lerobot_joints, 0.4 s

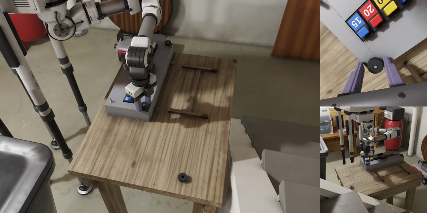R joints -26 96 89 122 85 88 120, 575 -234 80, 0 1 -100, 59 81 1, 39. Torso joints 598. Base. Camera 711 -936 856, -7 67 -74, 100 7 -4
{"j1.pos": -26.2, "j2.pos": 95.9, "j3.pos": 89.3, "j4.pos": 122.3, "j5.pos": 84.7, "j6.pos": 87.8, "j7.pos": 120.2, "grip.pos": 35, "t1.pos": 598.4, "forward.pos": 0.0, "left.pos": 0.0, "turn_left.pos": 0.0}

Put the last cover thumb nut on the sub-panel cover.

{"j1.pos": -18.9, "j2.pos": 98.8, "j3.pos": 87.5, "j4.pos": 112.4, "j5.pos": 81.0, "j6.pos": 89.1, "j7.pos": 105.7, "grip.pos": 38, "t1.pos": 598.5, "forward.pos": -0.1, "left.pos": 0.0, "turn_left.pos": 0.0}
